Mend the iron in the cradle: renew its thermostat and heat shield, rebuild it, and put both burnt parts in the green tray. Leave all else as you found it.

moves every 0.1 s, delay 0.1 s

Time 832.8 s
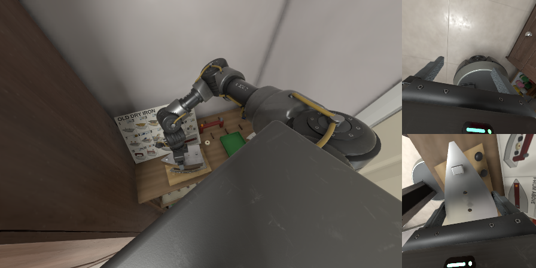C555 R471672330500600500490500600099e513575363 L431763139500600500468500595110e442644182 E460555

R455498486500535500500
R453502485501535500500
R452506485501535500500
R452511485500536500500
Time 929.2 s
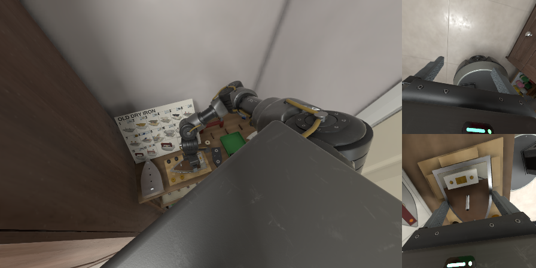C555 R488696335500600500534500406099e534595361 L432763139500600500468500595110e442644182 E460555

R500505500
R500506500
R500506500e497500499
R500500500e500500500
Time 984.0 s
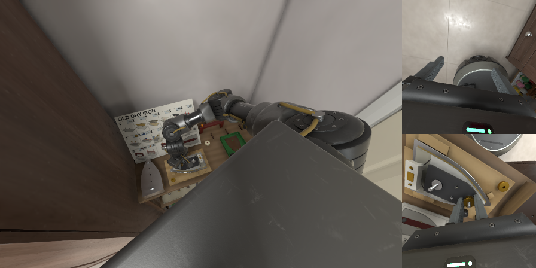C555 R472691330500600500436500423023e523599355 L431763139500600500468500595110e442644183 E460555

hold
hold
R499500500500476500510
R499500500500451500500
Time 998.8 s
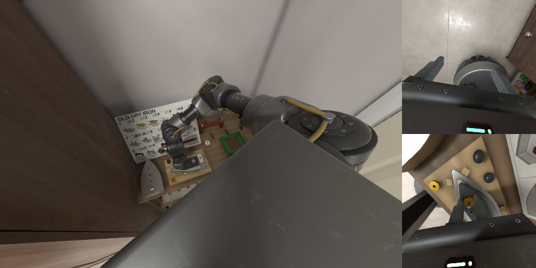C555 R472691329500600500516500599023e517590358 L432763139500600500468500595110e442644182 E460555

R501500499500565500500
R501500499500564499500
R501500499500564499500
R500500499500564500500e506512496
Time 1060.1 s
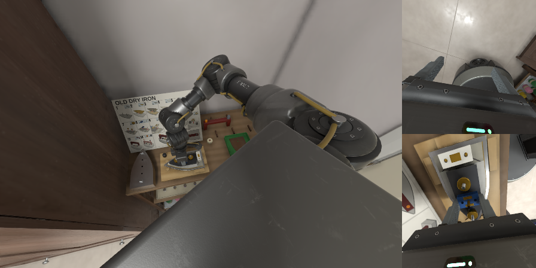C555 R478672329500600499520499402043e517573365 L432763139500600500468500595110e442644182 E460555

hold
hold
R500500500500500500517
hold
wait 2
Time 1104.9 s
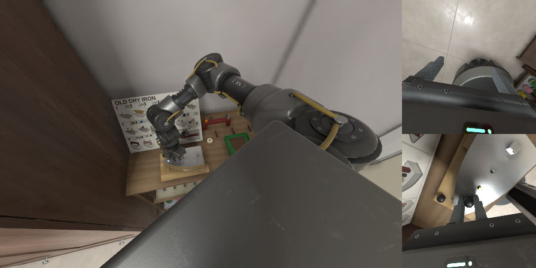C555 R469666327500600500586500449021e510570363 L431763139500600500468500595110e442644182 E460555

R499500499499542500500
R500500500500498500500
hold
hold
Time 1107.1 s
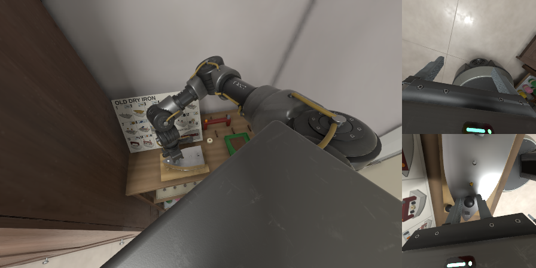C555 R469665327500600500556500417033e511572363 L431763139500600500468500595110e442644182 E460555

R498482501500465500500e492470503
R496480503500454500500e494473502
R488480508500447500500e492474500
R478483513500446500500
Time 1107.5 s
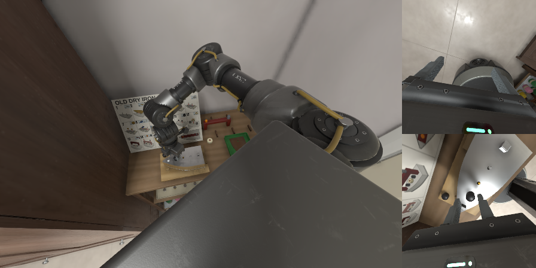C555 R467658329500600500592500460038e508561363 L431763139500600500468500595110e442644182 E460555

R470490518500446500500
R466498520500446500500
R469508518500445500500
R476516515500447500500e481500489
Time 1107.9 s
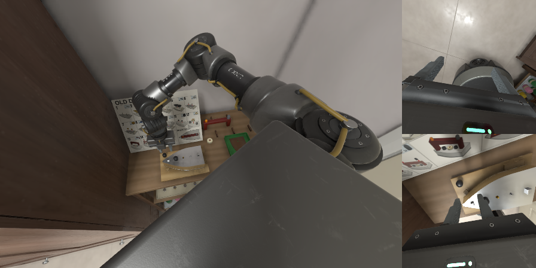C555 R455656336500600500595500532038e501556360 L432763139500600500468500595110e442644182 E460555

R485521510500455500500e484503490
R491521506500467501500e487507492
R496519502500481501500
R499514501
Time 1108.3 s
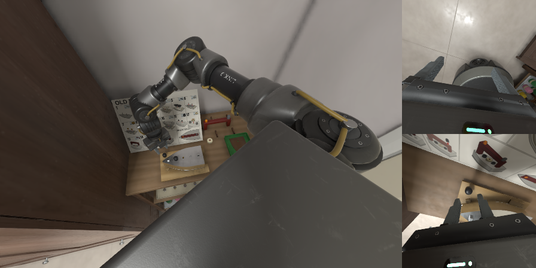C555 R450664339500600500569500572038e496558357 L432763139500600500468500595110e442644182 E460555

R501508500
R500503500
hold
hold
hold
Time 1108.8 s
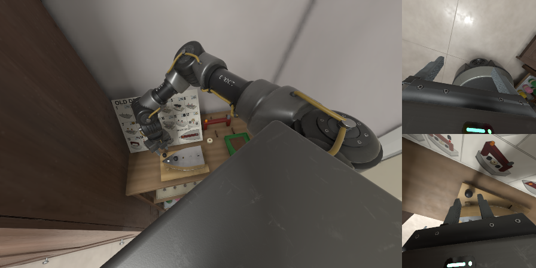C555 R450667339500600500568500573038e496560357 L432763139500600500468500595110e442644182 E460555

R500508499500502500500
R500517499500503500500
R501524499500503500500
R500524500
R501520500
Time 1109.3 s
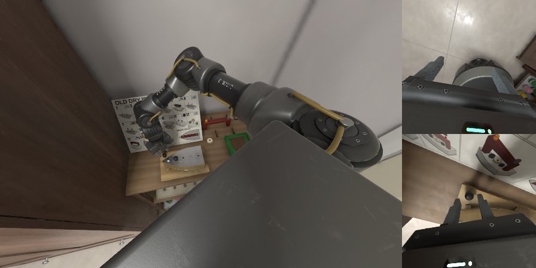C555 R450673338500600500571500571038e495566355 L431763139500600500468500595110e442644182 E460555

R500513500
R500507500
hold
hold
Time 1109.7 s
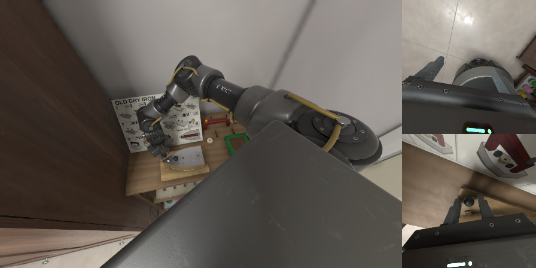C555 R450678338500600500571500571038e495569354 L431763139500600500468500595110e442644182 E460555

R500499500500500500479
hold
hold
hold
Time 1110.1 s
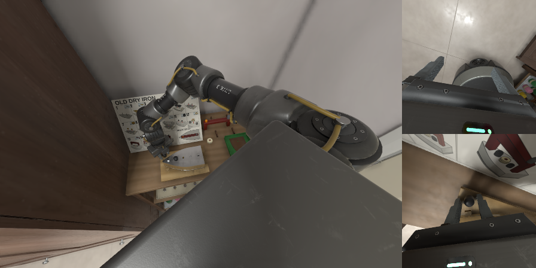C555 R450678338500600500571500571022e495569354 L431763139500600500468500595110e442644182 E460555

hold
hold
R500500500500500500495
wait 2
R500496500500490500500e501499501
R501491500500479500500e503495503
R501483500500464500500
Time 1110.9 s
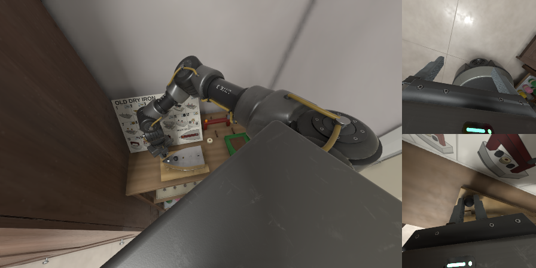C555 R450677338500600500565500576022e495568355 L432763139500600500468500595110e442644182 E460555

R502478500500454500500e499479504
R504471499500448500500e502474506
R509467498500447500500e507468508
R517465497500447500500e513469511
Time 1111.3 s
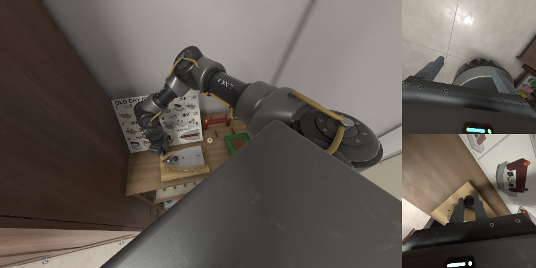C555 R452668338500600500508500600022e496558357 L432763139500600500468500595110e442644182 E460555

R524466496500446500500e518471513
R531471494500446499500e521474513
R536476493500446499500e521476511
R540485492500446499500e526487513
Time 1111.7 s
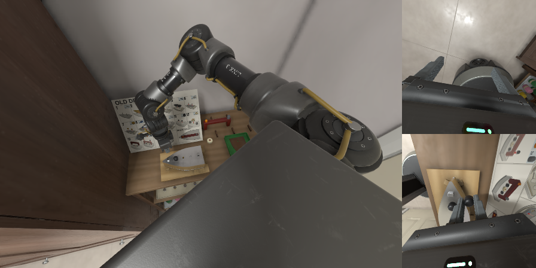C555 R461655336500600500439500579022e504547362 L431763139500600500468500595110e442644182 E460555

R541491492500446500500e527494512
R540497492500446500500e529502513
R537502493500447499500e527510511
R531506494500449499500e520511508
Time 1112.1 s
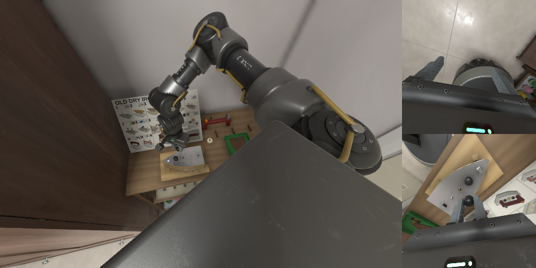C555 R477652333499600501402499518022e515547367 L431763139500600500468500595110e442644182 E460555

R526510495500453499500e514508505
R518513496500466500500
R512516497500480500500
R506516499500492500500
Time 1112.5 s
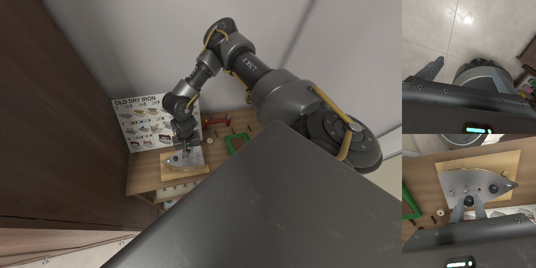C555 R486656331500600500407500463022e519551368 L431763139500600500468500595110e442644182 E460555

R502513500
R501508500
R500503500500500500500
hold
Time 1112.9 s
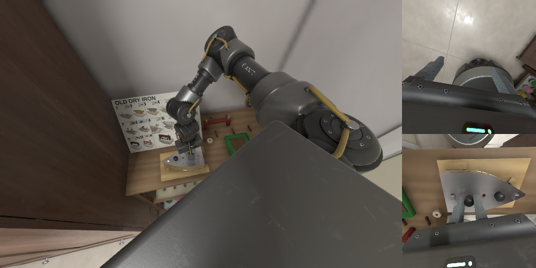C555 R487661331500600500409500459022e519555368 L431763139500600500468500595110e442644182 E460555

hold
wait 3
R500500500500501500500
R500501500500502500500
R500503499500503500500
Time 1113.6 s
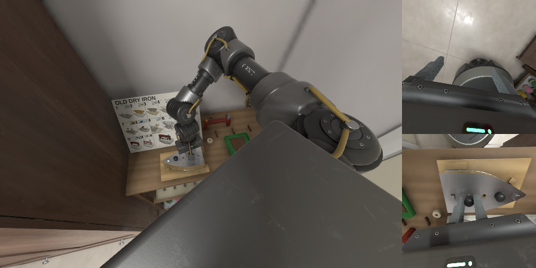C555 R487661331500600500408500460022e519555368 L431763139500600500468500595110e442644182 E460555

R500504499
R500505500
R500505500
R500505500
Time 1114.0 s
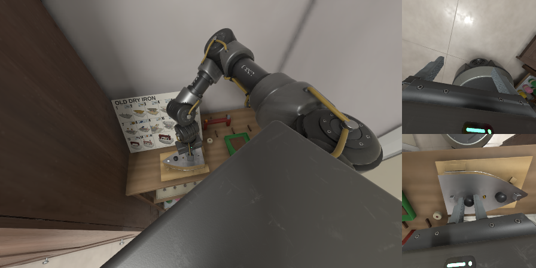C555 R487663331500600500407500462022e519556368 L431763139500600500468500595110e442644182 E460555

R500505500
R500505500
R500505500
R500505500
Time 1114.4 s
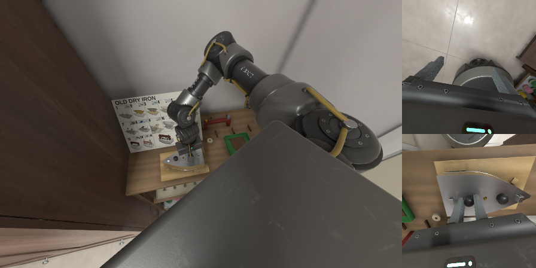C555 R487664331500600500408500462022e519558368 L431763139500600500468500595110e442644182 E460555

R500500500
hold
hold
hold
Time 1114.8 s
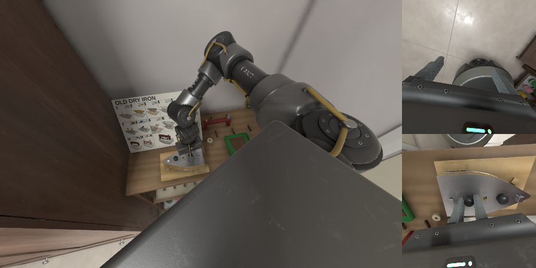C555 R488664331500600500407500462022e519557368 L432763139500600500468500595110e442644182 E460555

hold
hold
R500500500500524500500
R500500500499549500500
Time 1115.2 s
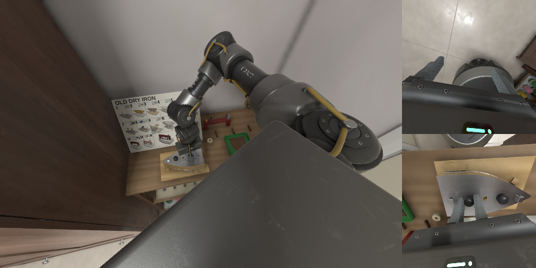C555 R487664331500600500407500464022e519558368 L431763139500600500468500595110e442644182 E460555

R499500500499563500500
R499500500500564500500e504506501
R499500501500565500500
R499500501500564500500
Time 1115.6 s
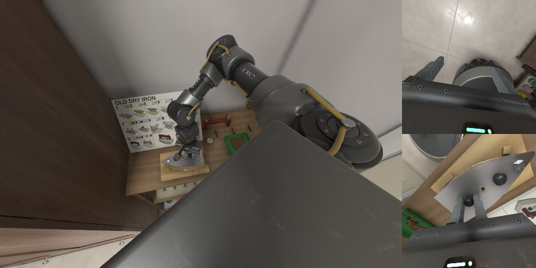C555 R487664331500600500411500545022e521561368 L431763139500600500468500595110e442644182 E460555

R499500501500564500500e503504500
R499500501500565500500
R499500501500564500500
R500500501500564500500
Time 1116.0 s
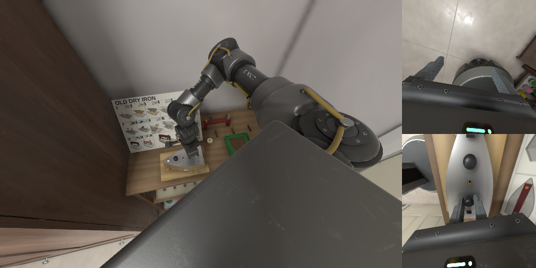C555 R487664331500600500477500597022e523563369 L431763139500600500468500595110e442644182 E460555

R500500501500565500500
R500500501500565500500e503504500
R500500501500565500500
R500500501500564500500
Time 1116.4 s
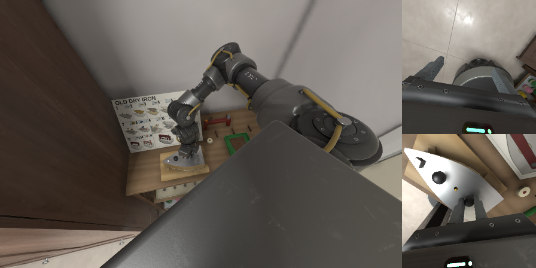C555 R487664331500600500561500580022e525565369 L431763139500600500468500595110e442644182 E460555

R500500501500564500500
R500500501500565500500e503505500
R500500501500565500500
R500500501500565500500
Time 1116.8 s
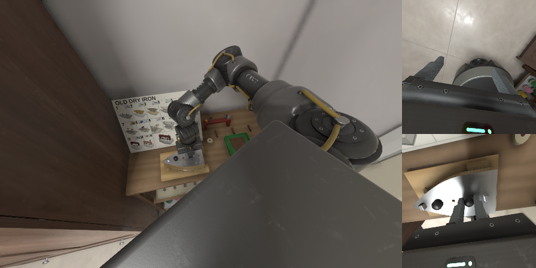C555 R487664331500600500600500505022e526568369 L431763139500600500468500595110e442644182 E460555

R500501501500565500500e504506500
R500501501500565500500
R500501501500564500500
R500501500500565500500e503504500
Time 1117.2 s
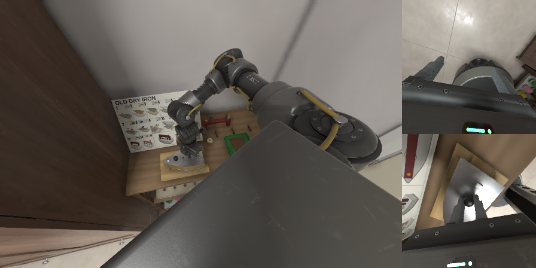C555 R487664331500600500568500426022e528570369 L431763139500600500468500595110e442644182 E460555

R500501500500566500500
R500501500500565500500e499497501
R500501500500565500500e498496501
R500501500500556500510
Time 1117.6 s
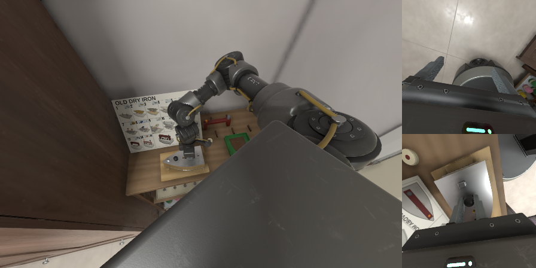C555 R487664331500600500486500401022e527570368 L431763139500600500468500595110e442644182 E460555

R500501500500516500500e499499500
R500501501500471500500
R500501501500443500500
R500500500500436500500e497493501
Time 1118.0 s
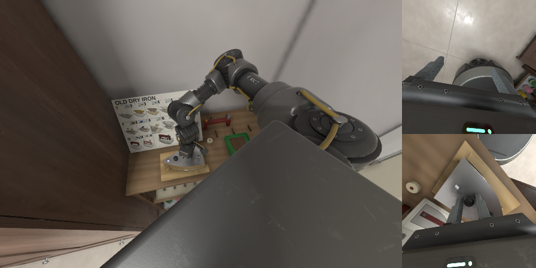C555 R487665331500600500479500402032e527569368 L431763139500600500468500595110e442644182 E460555

R500499500500435500500
R500499500500435500500
R500500500500435500500e496492501
R500500500500435500500
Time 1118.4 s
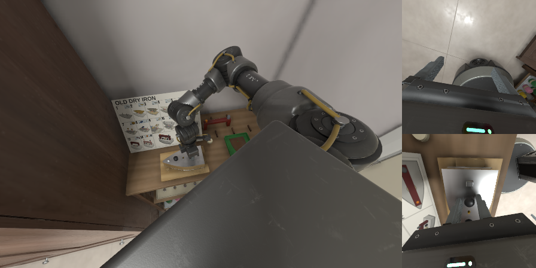C555 R488665331500600500562500421032e526567369 L431763139500600500468500595110e442644182 E460555

R500500500500435500500
R500500500500435500500
R499500500500436500500e495493500
R499500500500436500500
